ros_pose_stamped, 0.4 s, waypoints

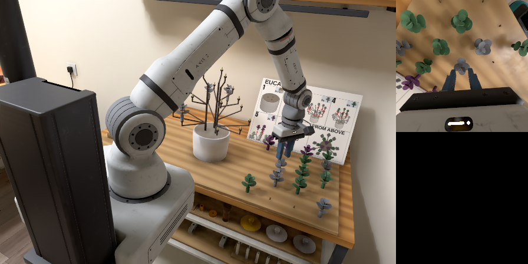R 507 -304 952, 0 0 -100, -77 64 0, 29. Base. Camera -368 -353 1466, 80 36 -48, 44 -90 5
pose: {position: {x: 0.5066, y: -0.3044, z: 0.9520}, orientation: {x: 0.423, y: -0.906, z: 0.001, w: 0.002}}
gripper: {position: 0.0290}
base: {forward: 0.0000, left: 0.0000, turn_left: 0.000}

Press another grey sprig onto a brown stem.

pose: {position: {x: 0.5068, y: -0.3044, z: 0.9277}, orientation: {x: 0.423, y: -0.906, z: 0.001, w: 0.002}}
base: {forward: 0.0001, left: 0.0000, turn_left: 0.000}
